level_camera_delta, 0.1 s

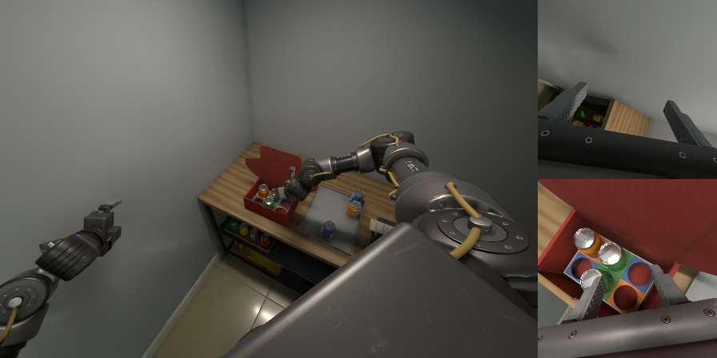R 73 672 554, -15 82 56, 97 0 25, 66. L -491 522 321, -30 55 78, 18 -77 61, 110. Base. Head -31 46. Camera 813, 0 72 69, 100 0 0

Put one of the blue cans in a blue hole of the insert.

R542502470500500500500 L500500500 E501500
